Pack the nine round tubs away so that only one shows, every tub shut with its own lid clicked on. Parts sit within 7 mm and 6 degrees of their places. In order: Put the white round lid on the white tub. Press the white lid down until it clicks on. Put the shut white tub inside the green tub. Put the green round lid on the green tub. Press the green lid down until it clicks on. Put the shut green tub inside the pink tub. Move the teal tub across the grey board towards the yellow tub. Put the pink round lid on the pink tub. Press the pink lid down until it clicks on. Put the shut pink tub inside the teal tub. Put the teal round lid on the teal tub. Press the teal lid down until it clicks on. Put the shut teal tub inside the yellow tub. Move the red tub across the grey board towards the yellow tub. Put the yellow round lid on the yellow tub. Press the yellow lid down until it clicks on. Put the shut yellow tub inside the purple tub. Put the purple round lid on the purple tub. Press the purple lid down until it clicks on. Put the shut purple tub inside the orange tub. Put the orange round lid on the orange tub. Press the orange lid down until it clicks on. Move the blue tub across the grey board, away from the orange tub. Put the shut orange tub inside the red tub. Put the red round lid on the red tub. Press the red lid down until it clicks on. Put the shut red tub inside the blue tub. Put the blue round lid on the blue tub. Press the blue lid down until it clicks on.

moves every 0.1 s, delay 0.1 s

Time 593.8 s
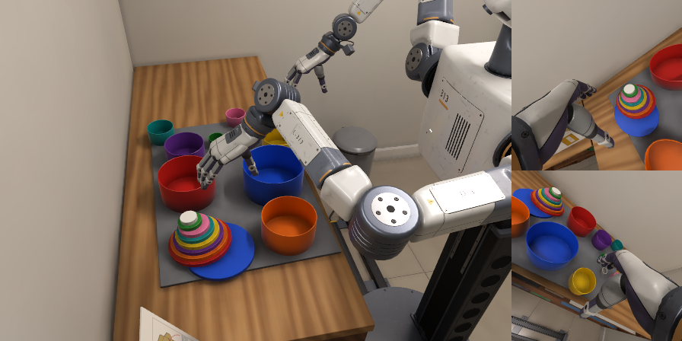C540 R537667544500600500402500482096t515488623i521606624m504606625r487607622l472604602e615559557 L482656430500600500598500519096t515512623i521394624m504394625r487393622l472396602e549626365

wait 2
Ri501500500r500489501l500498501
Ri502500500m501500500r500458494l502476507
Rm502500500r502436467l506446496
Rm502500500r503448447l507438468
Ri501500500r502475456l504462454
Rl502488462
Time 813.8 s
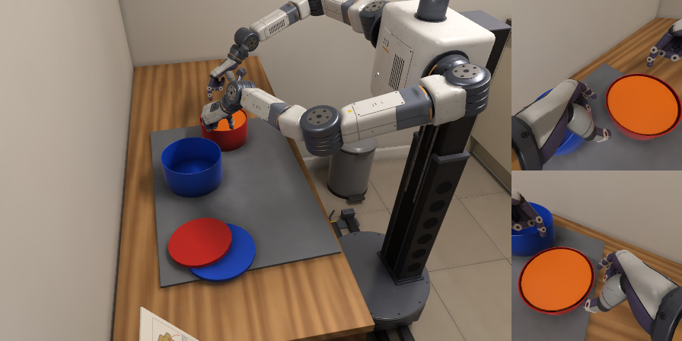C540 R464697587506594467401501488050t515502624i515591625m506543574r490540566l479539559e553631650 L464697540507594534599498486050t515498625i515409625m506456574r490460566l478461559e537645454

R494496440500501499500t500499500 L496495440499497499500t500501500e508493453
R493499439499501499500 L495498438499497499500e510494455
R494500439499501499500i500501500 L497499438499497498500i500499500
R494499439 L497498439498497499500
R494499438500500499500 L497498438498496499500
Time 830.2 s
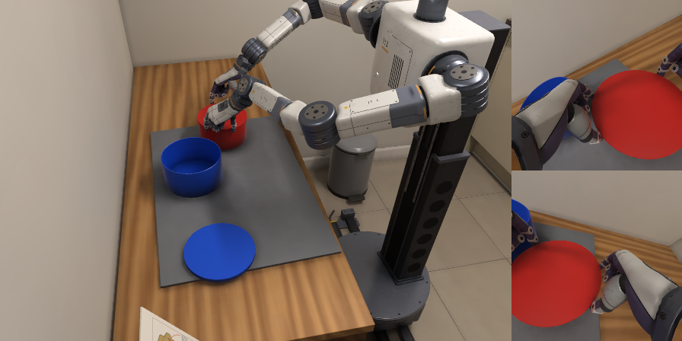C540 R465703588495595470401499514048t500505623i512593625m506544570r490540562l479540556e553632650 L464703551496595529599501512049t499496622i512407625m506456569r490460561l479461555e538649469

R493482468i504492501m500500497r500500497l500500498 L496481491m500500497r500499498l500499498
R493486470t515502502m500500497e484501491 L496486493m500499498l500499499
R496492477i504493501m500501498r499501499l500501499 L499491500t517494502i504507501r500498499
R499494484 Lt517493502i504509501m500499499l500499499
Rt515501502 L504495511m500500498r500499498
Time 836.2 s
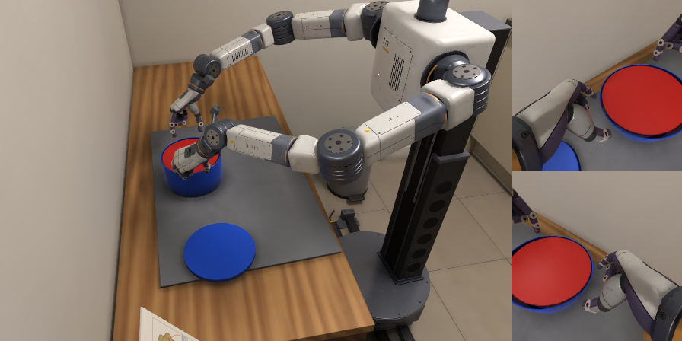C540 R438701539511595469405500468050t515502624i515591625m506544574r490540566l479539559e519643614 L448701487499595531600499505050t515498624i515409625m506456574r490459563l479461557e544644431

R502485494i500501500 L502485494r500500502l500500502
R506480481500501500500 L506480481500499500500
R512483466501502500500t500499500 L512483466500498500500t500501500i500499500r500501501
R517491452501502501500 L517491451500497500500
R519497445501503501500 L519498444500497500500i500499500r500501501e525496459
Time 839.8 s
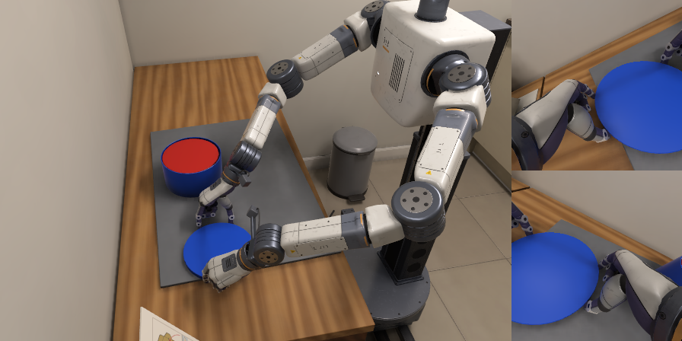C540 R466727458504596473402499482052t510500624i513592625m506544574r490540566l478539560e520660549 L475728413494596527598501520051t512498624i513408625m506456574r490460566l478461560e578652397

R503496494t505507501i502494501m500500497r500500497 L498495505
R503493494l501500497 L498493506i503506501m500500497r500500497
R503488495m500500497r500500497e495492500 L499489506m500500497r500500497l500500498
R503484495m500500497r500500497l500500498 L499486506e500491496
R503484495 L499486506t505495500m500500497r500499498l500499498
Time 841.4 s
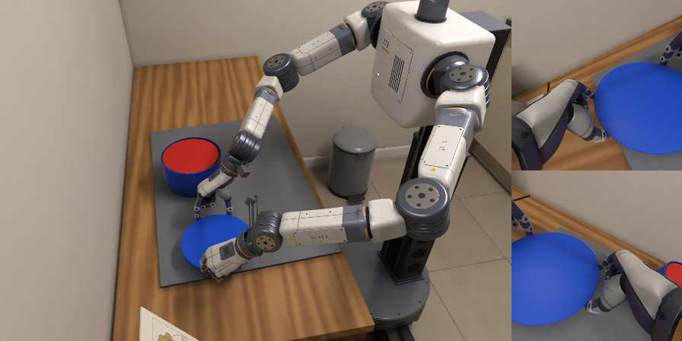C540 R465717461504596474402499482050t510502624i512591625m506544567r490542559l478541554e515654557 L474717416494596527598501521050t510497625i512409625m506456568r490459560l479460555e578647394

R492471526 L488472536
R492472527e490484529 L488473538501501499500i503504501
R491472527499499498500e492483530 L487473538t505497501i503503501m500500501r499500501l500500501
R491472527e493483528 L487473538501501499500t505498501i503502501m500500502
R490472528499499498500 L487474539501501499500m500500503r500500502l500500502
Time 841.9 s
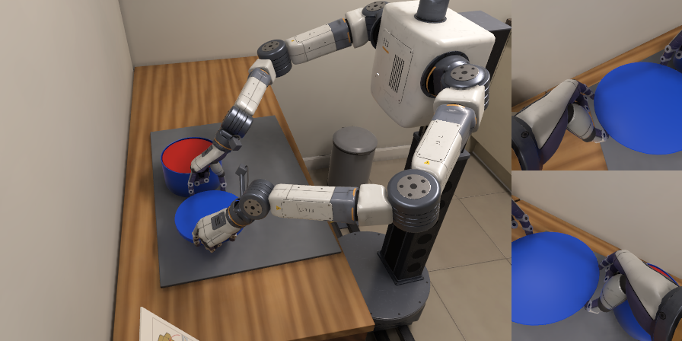C540 R460706473505596474402501482050t510503624i512591625m506544567r490542559l478541554e511649568 L469706428496596527598499521050t510497624i512409625m506456567r490459559l479460554e573644396

R490474529500499498500 L487475540501501498500i503502501r500500502
R490477531 L487478542t505498501m500500502r500501503l501501502
R489482533500499498500 L486482543502501499500t505497501i503504501e476493518
R489487535 L485488545502501499500t505495501i503506501m500500499r500500499l501500500e475494521
R488491535500499498500 L485492546i503507501m500500498l500499498
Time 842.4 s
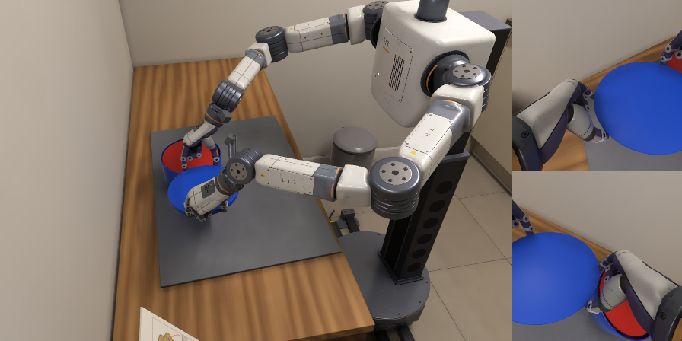C540 R454695491508597475402504483050t510503624i512591625m506544567r490542559l478541554e510642585 L463695446498596528598496521050t510497624i512408625m506456571r490460563l479461557e562640404

R488494536 L485495547501501498500m500500497
R487495535499499498500e504493526 L485496546t505494500r500499498l500499498
R487495536499499498500 L485496547501501499500m500500498r500499498
R487495536500499498500 L485496547502501499500
R488495536500499498500 L485496547
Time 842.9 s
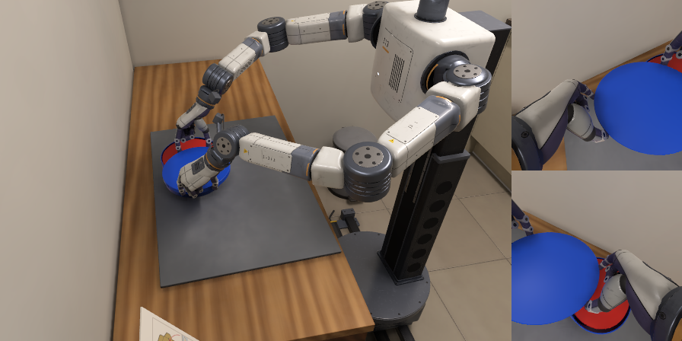C540 R447693510511596476402506483050t510503624i512591625m506544567r490542559l478541554e512640597 L456694465501596528598493520049t510497624i512409625m506456567r490458560l478459554e551640417

R488496535500499498500 L485496546502501498500t505497501i503504501e479497534
R488497535499499498500 L486497546t505498501i503503501m500500501r500500501l500501501e479497536
R488498533499499498500 L487499544501501499500m500500502r500501502e481498536
R490500529 L488501540501501499500t506496501i503504501m500500503l501501502e485500534
R492503522500499499500 L491503533t505495501i503506501m500500501l501500500e488502529
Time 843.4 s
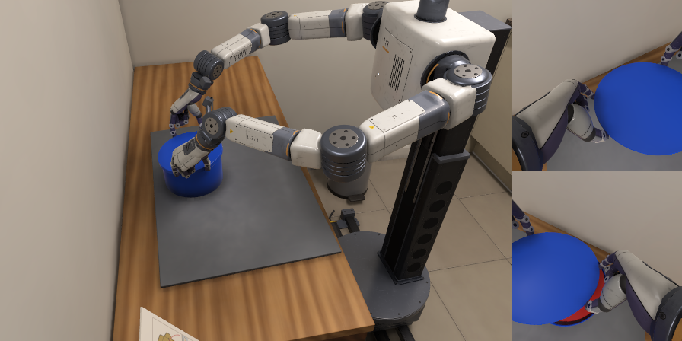C540 R440692528513596476402509483050t510503624i512591625m506544567r490542559l478541554e514639606 L449693483504595529597490520050t510497624i512408625m506456568r490459561l478460555e542639432

R495505515 L493505525t505494501m500500499r500499499e491502523
R497505507 L496505518
Lm500500498r500499498l500499499
L500500508501501500500
hold
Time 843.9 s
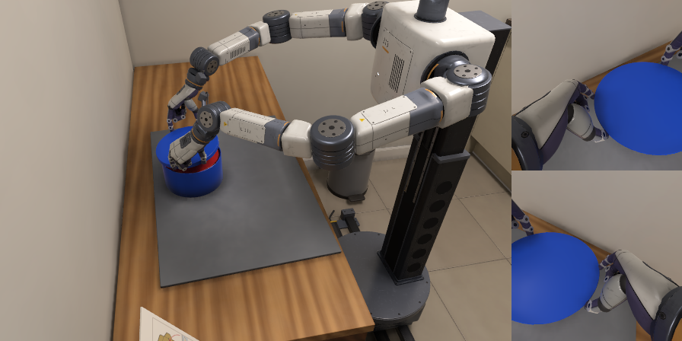C540 R438694535514596477402510483050t510503624i512591625m506544567r490542559l478541554e515639608 L446695490504595530597489520049t510496624i512409625m506456567r490458560l479460555e540640438

hold
R503505496498499499500 L501504506500501500500
R503511496 L501508507
R503514496 L501512507
R502511495 L500511506
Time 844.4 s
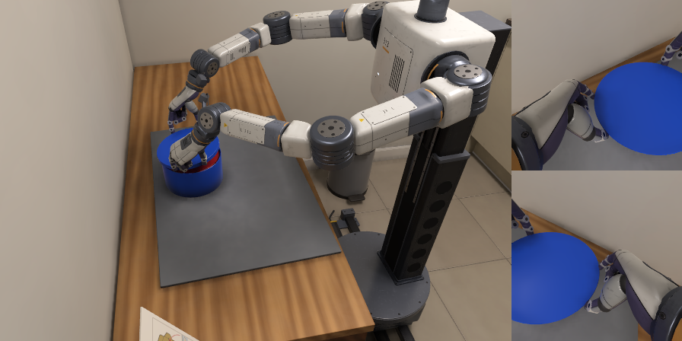C540 R438698536515596476402511483050t510503624i512591625m506544567r490542559l478541554e516641608 L446698490505596529597489520049t510496624i512409625m506456567r490458560l479459554e540641439

R503507494 L501508505
R504504494 L503504506
R505501495 L504501506
R506501496 L505500507
R506501495498499501500 L504501506500501502500
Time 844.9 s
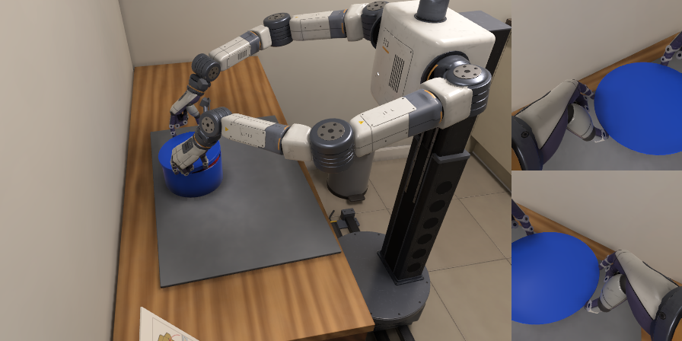C540 R439700536515596476402511483050t510503624i512591625m506544567r490542559l478541554e516642609 L447700490505596529597489520049t510496624i512409625m506456567r490458560l479459554e540642438

R506503495498499503500 L505503506500501504500
R506503495498499505500 L504504506500501505500
R506504495498499506500 L504504506500501505500
R506504495498499506500 L504504506500501506500
R505505495498498505500 L504505507500501506500
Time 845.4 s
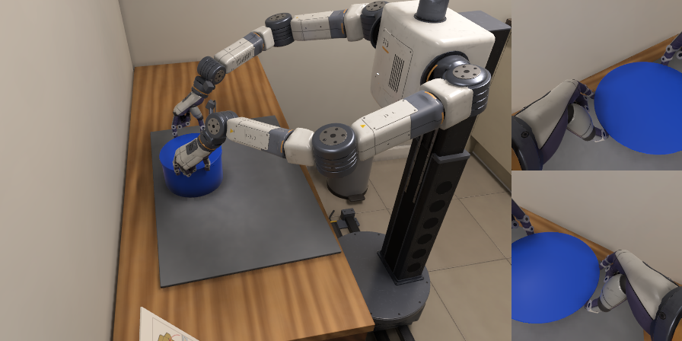C540 R440702536507596474402503483049t510504624i512592625m506544567r490542559l478541554e518644612 L448702491498596527598496520049t510496624i512408625m506456567r490458560l479459554e542644435

R504504495 L503505506
R503504496499499501500 L502504504l500500499
R501502502t504501501i503495501m500500501r500500502l501499501e501497503 L503502498t505498500i503505500m500500501r500501501l501501501
R500501509t504498500i503499500m500500504r500499505l500500502 L504501491t505502500i503501500m500500505r500500502l501502503
R499499511t504495500i503502500m500500506l501498504 L504500489t504505500i502498500m500500506r500503504l500500503
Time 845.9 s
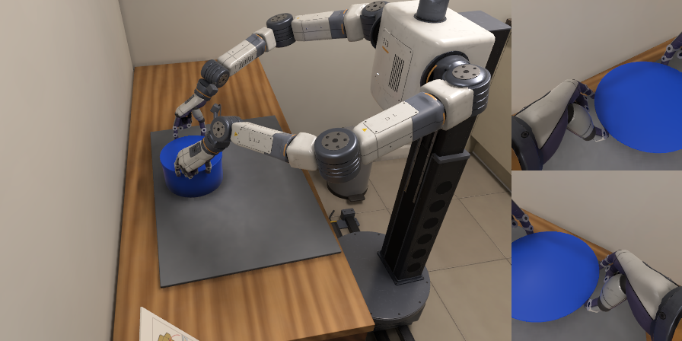C540 R440704537505596473402500482049t513504625i514592625m506544568r490541561l479541555e519644614 L449704490495596527598500520047t513495625i514409625m506456568r490459561l479460555e543645432

R499499510m500500506r500500503 L503499490500500500500t502506500i501496500m500500506r500502504l500500503
R498494505r500500502l501499503 L500494494i500497500l500500503e500494496
R497490499500500501500r500500502l500500502 L497490500499500501500r500500502l500500502e498490499
R499488490 L495489508l500500501e496492505
R502492484l500500501 L496492515r500499501l500501501
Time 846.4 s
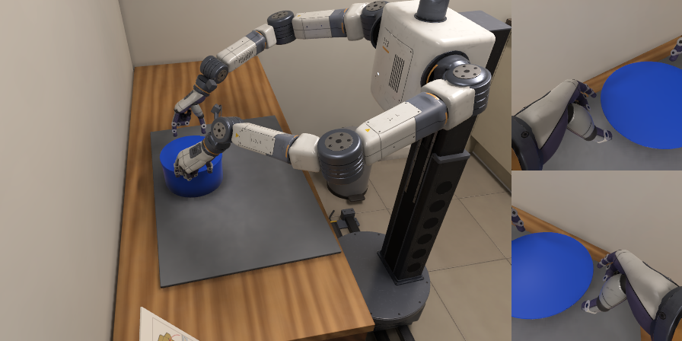C540 R440701538504596473402499482054t515499624i515594625m506544574r490541565l479539559e520643615 L449701488494596527598501519055t515501625i515406625m506456574r490461565l479460559e543643431

R503497483 L497497516
R502502487 L497501514
R501507492 L498507508
R500509497 L499510503
R500511500 L500512501
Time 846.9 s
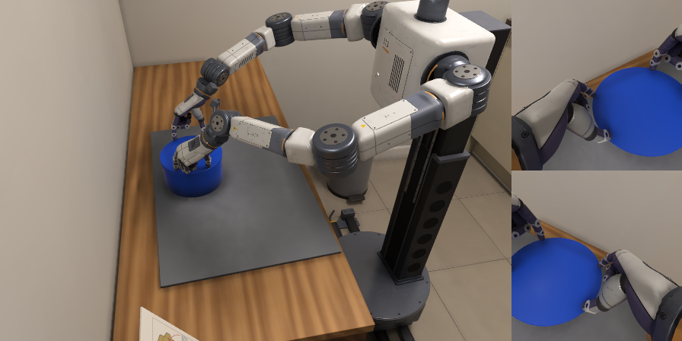C540 R440701533504596473402499482055t515499624i515594625m506544574r490541566l479539559e518644612 L448701493494596527598501520055t515501625i515406625m506456574r490460566l479461560e542644436

R501513500 L501513500
R500516500 L501516500
R500519500 L500519501500500500500t499500500
R500520500500500500500 L499519501
R500518500
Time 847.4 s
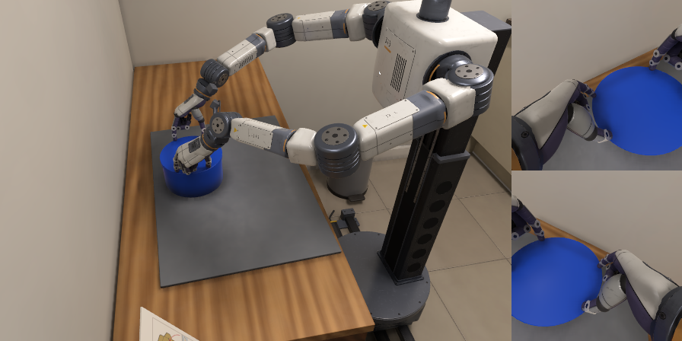C540 R440702533505596473402499481055t515499624i515594625m506544574r490541566l479539559e518644611 L448702493494596528598500519054t516500625i515406625m506456574r490460566l479461560e542644436

R500512500 L500512501t498501500
R500506500 L500506501
R500500500 L499500501t498502499
R500495501 L499495499t498503499
R499492506 L501493494e502493491
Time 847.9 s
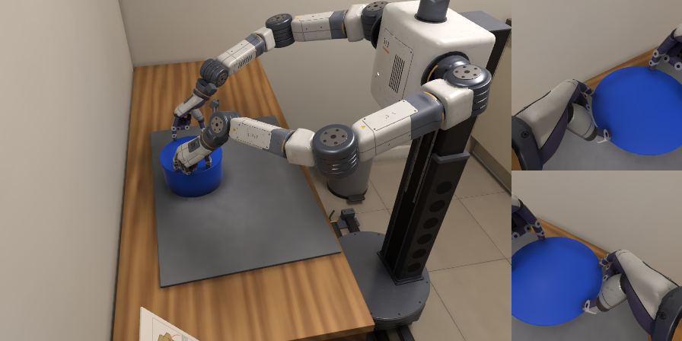C540 R441701533505596473402500481055t515499624i515594625m506544574r490541566l479539559e518644612 L448701493495596527598500519055t515501624i515405625m506456574r490460566l479461560e542644436

R498492513 L503493487
R498497517 L504498483t501499500
R498502516e503495508 L503502483
R498504510e502497505 L501503490t501499501
hold
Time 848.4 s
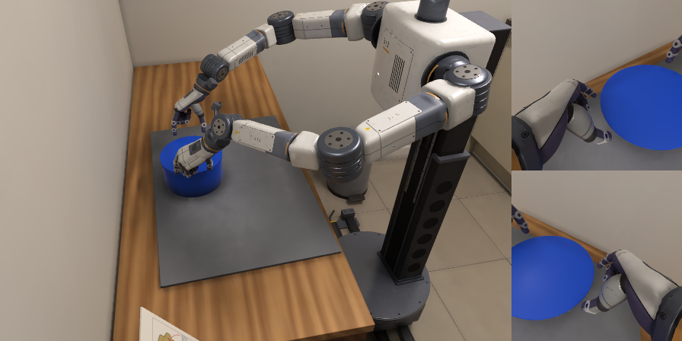C540 R440700539504596473402499482055t515499624i515594625m506544574r490541566l479539559e520642616 L449700487494596527598501519055t515501624i515406625m506456574r490460566l479461560e544643430

hold
hold
R500500500
R499504500t500503500i500496500 L500504500t500499500i500502500
R498511499t500504501i500495501m500500498r500500498l500500498 L499511501t500497500i500504500m500500498r500500499l500499498
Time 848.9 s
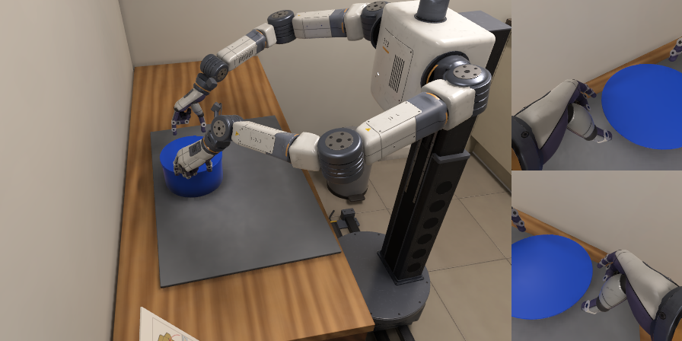C540 R439700539504596473402499482054t515500624i515594625m506544574r490541566l479539559e520643616 L449700487494596527598501519055t515501625i515406625m506456574r490460566l479461560e544643430

R499514498t500502500i500497500m500500499r500499500l501500500 L499514503t500499500i500502500m499500500r499500500l500499500
R500513497t500504500i500496500m500500498r500500499l500500499 L499513504t500497500i500504500m500500499r500500499l501500499
R500508497t500501500i500499500m500500501r500500501l500500501 L499508504t500499500m500500501r500500501l501500501
R501504495t499500500i500502500r500500501l500500501 L499504505t500498500i500504500m500500499r500500499l500500499
R501501493t500499500 L499501507t500500499i500498500m500500501r500500501l500500501
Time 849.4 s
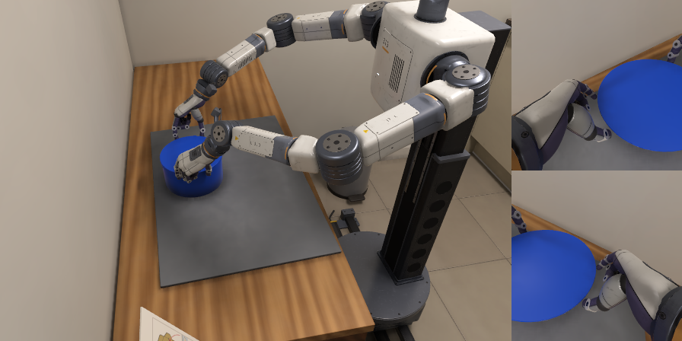C540 R439705538504596473402499482048t515503625i515590626m506544574r490540565l478539559e520645614 L449705488494596527598501519049t515498625i515411625m506456573r490460565l479461559e543646433

R501500493 L499500507
R501499495 L499500505t500501500
R501498497t501499500 L499498503
R501497497t502499500
R500497498t503499500 L500497502t503500500i501499500
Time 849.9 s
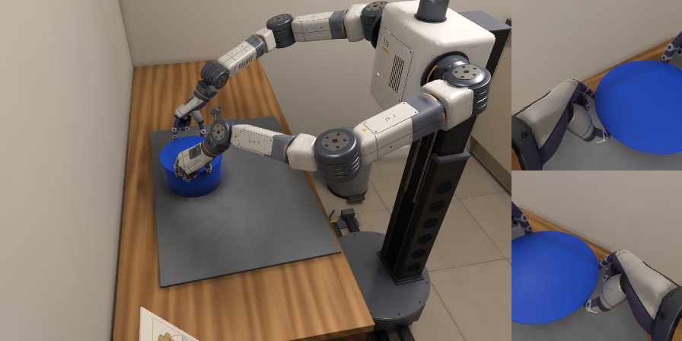C540 R440705537504596473402499482050t513503625i514592625m506544574r490540566l478539560e519645613 L448705490494596527598501520051t513498624i514409625m506456574r490460566l479461560e543646434

R500496498t504499500 L500496502i501499500
R500496498t503502500i501497500r500500499 Lt504499500
R501496498t502503500i501496500m500500498r500500498l501500498 L500496502
Rm500500497r500500497 Lt505499500
Rt502504500m500500497l501500497
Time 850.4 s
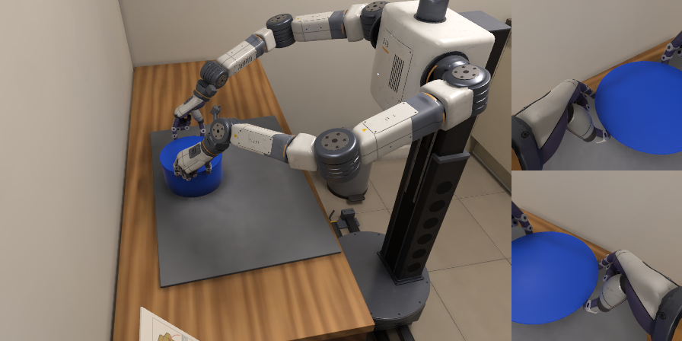C540 R439705537504596473402499482050t513503624i514591625m506544572r490540564l479539558e519645613 L448705490494596527598501519051t513498624i514408625m506456574r490460566l479461560e543645434

Rt502503500i501498500m500500498r500501498l500501498 Li502500500
Rt502502500 Lt506499501
R500497498l500500501 L500497501t506502501i502497500
R499497502t502500501i500500501m500500501r500500501 L501497498t506502501i501496501
R499497506t502498501i500502501m500500503r500500502l500500502 L502497494
R499498509t502497500i500503500m500500504l500500502 L502498492t505501500i500499500
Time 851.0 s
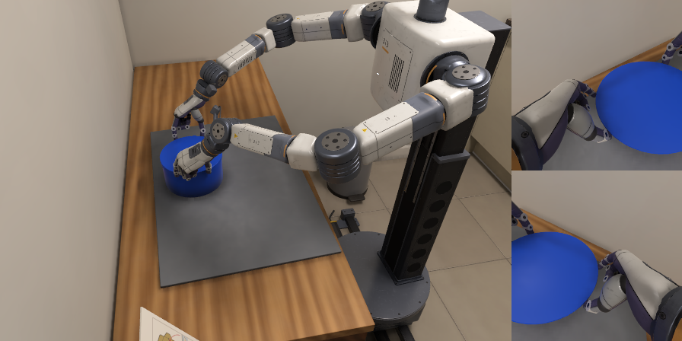C540 R439704537504596473402499482050t514502625i514592626m506544572r490541563l479539558e519645614 L449704489494596527598501519056t517501625i516404626m506456574r490460566l479461560e543645433

R499498509t501496500i501503500r500500502 L502498491t501500500i499501500
R500490510 L503490491t497497500i499503500m500500498r500500498l500500498
R501479512t500497500i500503500 L505479489m500500497e504488485
R503467518t500498500r500499501 L509467484t498499500i500501500m500500498e507481477
R505462525t500496500i500504500 L514462477t499504500i500497500m500500501r500500501l500500501e510477471
